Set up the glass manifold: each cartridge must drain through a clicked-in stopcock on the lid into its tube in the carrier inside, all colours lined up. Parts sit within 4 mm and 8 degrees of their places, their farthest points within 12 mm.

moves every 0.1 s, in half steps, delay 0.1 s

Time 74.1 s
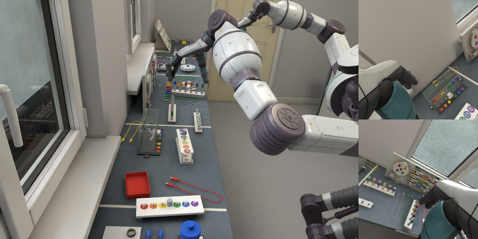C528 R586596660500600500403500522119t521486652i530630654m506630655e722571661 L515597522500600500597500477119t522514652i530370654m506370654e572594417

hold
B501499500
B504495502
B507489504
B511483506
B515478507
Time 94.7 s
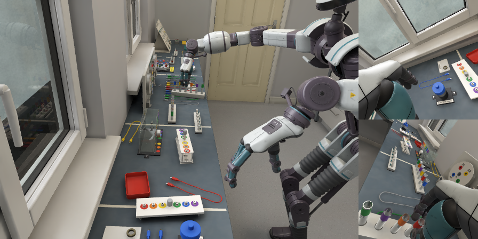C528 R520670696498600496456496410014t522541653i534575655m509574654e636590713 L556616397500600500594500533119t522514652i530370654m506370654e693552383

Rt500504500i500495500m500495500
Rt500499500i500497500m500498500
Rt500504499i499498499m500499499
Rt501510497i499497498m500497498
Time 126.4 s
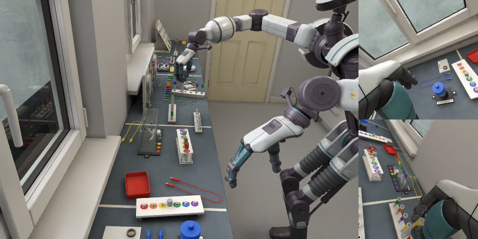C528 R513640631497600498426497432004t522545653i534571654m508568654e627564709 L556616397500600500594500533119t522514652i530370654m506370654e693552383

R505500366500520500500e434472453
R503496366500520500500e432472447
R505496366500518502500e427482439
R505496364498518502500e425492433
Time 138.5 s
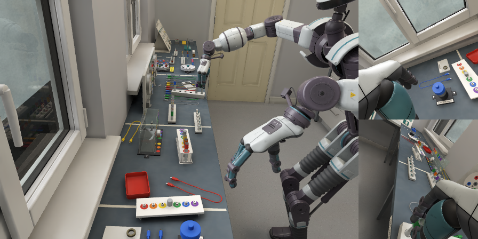C528 R548670690498600496456496410007t521543654i534569655m509571655e660576722 L556616397500600500594500533119t522514652i530370654m506370654e693551383

Rt501513496i499497498m500497498
Rt501514495i499494498m500494497
Rt501512496
Rt501512496i498493498m499493497
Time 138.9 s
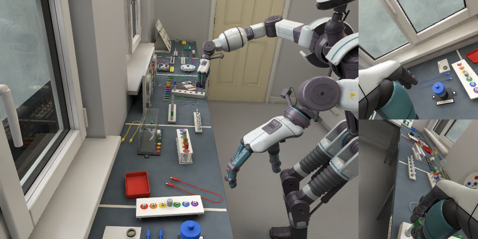C528 R548670690498600496456496410004t521545653i534569655m509571654e660576722 L556616397500600500594500533119t522514652i530370654m506370654e693551383

hold
hold
R500484500e504490502
R500466500e512488504
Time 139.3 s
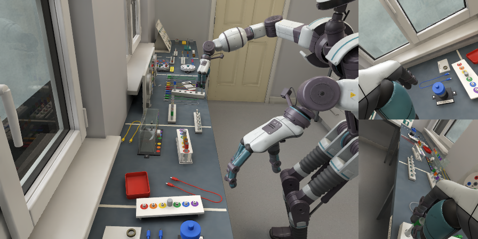C528 R548670690498600496456496410004t521545653i534569655m508570654e660576722 L556616397500600500594500533119t522514652i530370654m506370654e693551383

R500448500500502502500e514484503
R498436494500506500500e518484503
R495422478500514500500e526482505
R494420458500522498500e532486507
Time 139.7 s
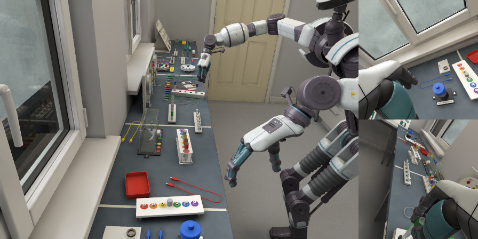C528 R548658689498600496454496412004t521545653i534569655m508570654e663572723 L556616397500600500594500533119t522514652i530370654m506370654e694551383

R485416425500528500500e520482503
R478432397500528500500e502484500
R473450379500528500500e482476497
R475472373500528500500
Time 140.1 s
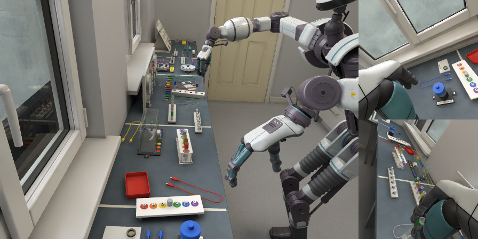C528 R544642672497600497437496422004t521545653i534569655m508570654e667569723 L556615397500600500594500533119t522514652i530370654m506370654e694552383

R471482369500528502500
R473494369500528502500
R473498369500528502500e425466477
R473498367500530502500e415460469
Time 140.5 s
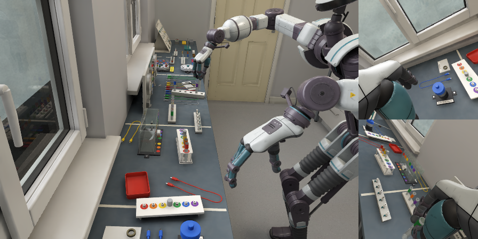C528 R539639644497600498423496437004t521545653i534569655m508570654e656564721 L556616397500600500594500533119t522514652i530370654m506370654e693552383

R471498367498530502500e404462460
R473502367498528500500
R471498367500528502500
R471498367500528502500
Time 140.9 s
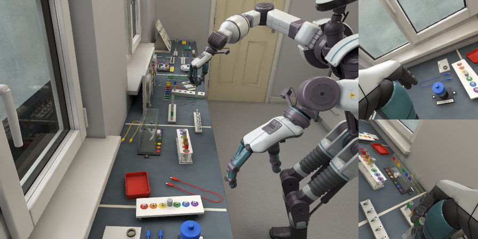C528 R533638617497600498411496454004t521545653i534569655m508570654e637557713 L556616397500600500594500533119t522514652i530370654m506370654e693552383

R473498367500528502500e381490421
R473500367500528502500e382488413
R471498367500528502500e382494399
R473500367500528502500e385500388
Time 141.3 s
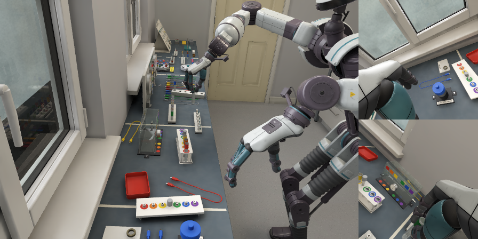C528 R527638589496600499404496473004t521545653i534569655m508570654e612554697 L556616397500600500594500533119t522514652i530370654m506370654e693552383

R473496367500528502500e391498376
R473498369500528502500e401494372
R475498373500528502500e413498371
R475498381500526502500e425502371
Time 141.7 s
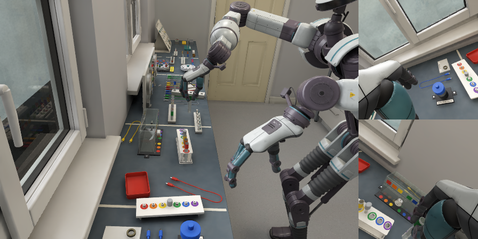C528 R521637561496600499400496493004t521545653i534569655m508570654e589553673 L556616397500600500594500533119t522514652i530370654m506370654e693552383

R480498397500522500500e441502384
R482502413502520500500e454504396
R485504433500518502500e467506415
R490514448500516502500e475510433
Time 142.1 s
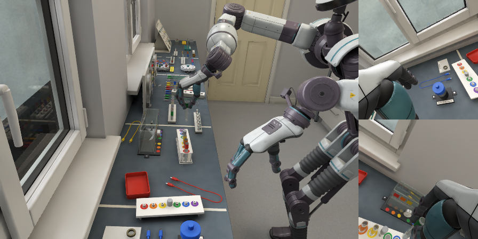C528 R516637540496600501401496510004t521545653i534569655m508570654e576553648 L556616397500600500594500533119t522514652i530370654m506370654e693552383

R495522474
R500520492
R500514502
hold
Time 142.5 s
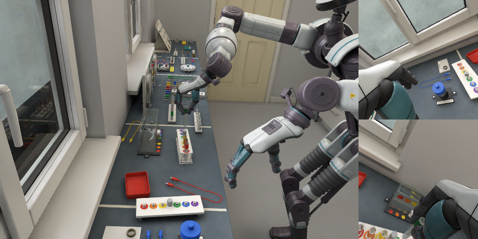C528 R516641535496600501401496515004t521545653i534569655m508570654e572556639 L556616397500600500594500533119t522514652i530370654m506370654e693552383

hold
hold
hold
hold
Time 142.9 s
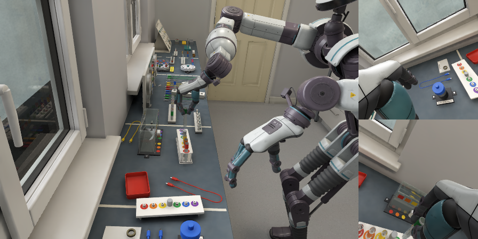C528 R515641535495600501401495515004t521545653i534569655m508570654e572556639 L556616397500600500594500533119t522514652i530370654m506370654e693552383

R500514500498502504500
R500530500496504506500
R502544500
R500548500e496524494
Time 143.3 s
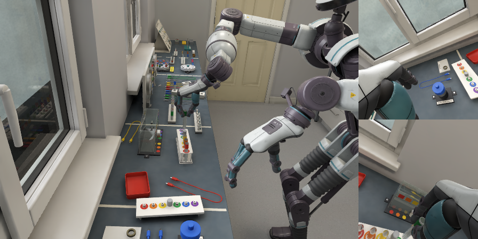C528 R515645535493600499402493517004t521545653i534569655m508570654e572559639 L556616397500600500594500533119t522514652i530370654m506370654e693552383

R500544500500500502500e496522492
R500534500e498516498
R500524502
R498516502
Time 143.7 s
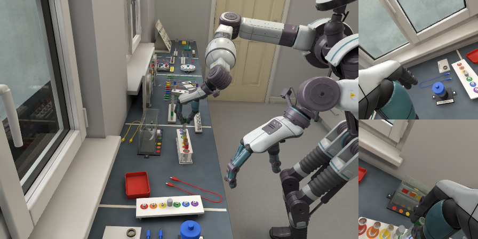C528 R515654535492600499402492517004t521545653i534569655m508570654e571564638 L556616397500600500594500533119t522514652i530370654m506370654e693552383

R500516500
R500514500
R500516500
R500516500t501511497i499493497
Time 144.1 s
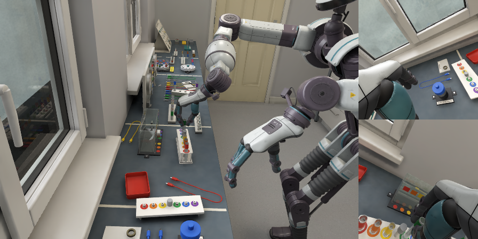C528 R515657535492600499402492517004t521545653i534569655m508570654e571566638 L556616397500600500594500533119t522514652i530370654m506370654e693552383

R500510500
R500502500
hold
hold
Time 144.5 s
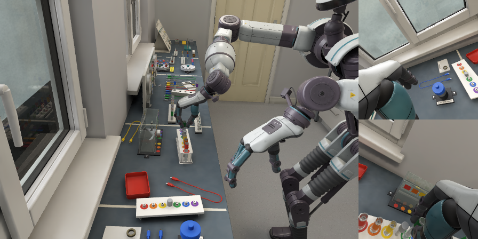C528 R515659535492600499402492517004t521545653i534568654m508570654e571567638 L556616397500600500594500533119t522514652i530370654m506370654e693552383

hold
R500512500
R500526500e498510496
R500538500e498518494
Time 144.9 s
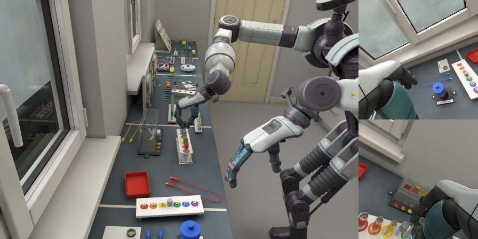C528 R515659535492600499402492517004t521545653i534568654m508570654e571568637 L556616397500600500594500533119t522514652i530370654m506370654e693552383

R500540500e498522494
R500534500
R500528500
R498516500
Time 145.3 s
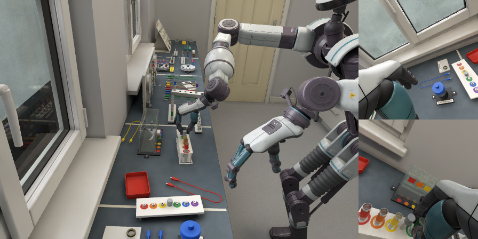C528 R515668535492600499402493517004t521545653i534568654m508570654e570572636 L556616397500600500594500533119t522514652i530370654m506370654e693552383

R500516500
hold
hold
hold
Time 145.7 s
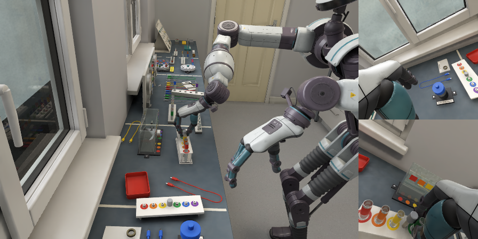C528 R515670535492600499402492517004t521545653i534568654m508570654e570574636 L556616397500600500594500533119t522514652i530370654m506370654e693552383

R500502500t501506498i499497499m500497499
Rt500501500i500499500m500499500
Rt500499500i500501500m500501500
hold
Rt500499500i500501500m500501500
Ri500501500m500501500
Rt500495500i500506500m500505500
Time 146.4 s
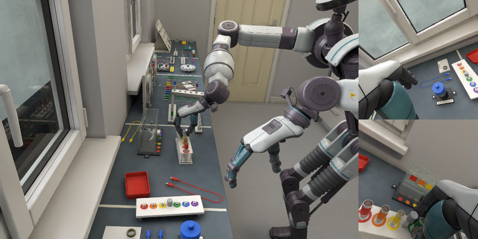C528 R515670535492600499402492517008t520543653i534570654m508572655e570575636 L556616397500600500594500533119t522514652i530370654m506370654e693552383

Rt501492500i500511500m500509500
Rt501494500i499510500
Ri499505500m501504500
Ri499500500
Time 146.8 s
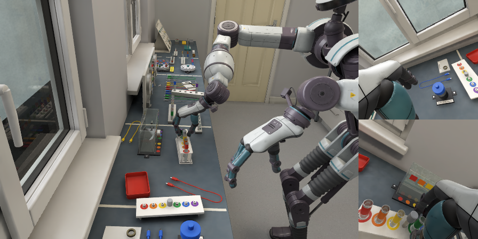C528 R515670535492600499402492517024t521536653i534580654m508580655e570575636 L556616397500600500594500533119t522514652i530370654m506370654e693552383

Ri500499500
R500490500
R502472500e500478502
R500450500500498500500t500498500i500502500m500502500e502464508
R500434500500496500500e504456512
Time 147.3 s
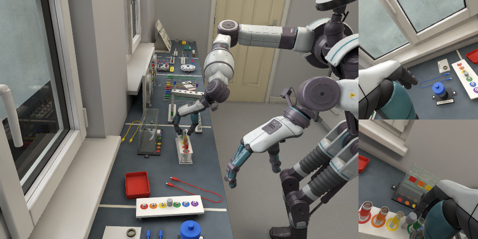C528 R515668535492600499402492517024t521536653i534580654m509580654e570573636 L555616397500600500594500533119t522514652i530370654m506370654e693552383

R498412506500490498500e511444528
R499394518500480498500e520434545
R494406550500476498500e533438577
R494454598500474498500e548464610
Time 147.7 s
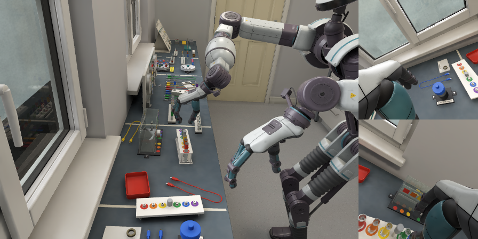C528 R515650537492600499401492509028t521534653i534582654m509582654e573561642 L556616397500600500594500533119t522514652i530370654m506370654e693552383

R489496633500476498500e561488632
R488510645500476498500e569502631
R488512643500476498500e575504623
R490512641500476498500e581502615
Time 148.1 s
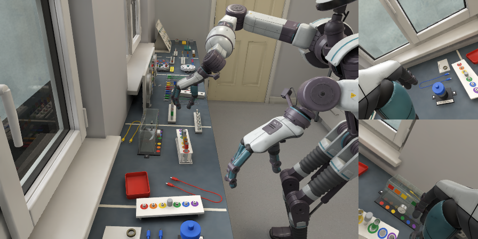C528 R513645560493600498401493491028t521534653i534582654m509582654e585556667 L556616397500600500594500533119t522514652i530370654m506370654e694552383

R490510639500476498500e582500603
R490510639500478498500e582496591
R488512639500478498500e577496577
R488512639500476498500e575492567
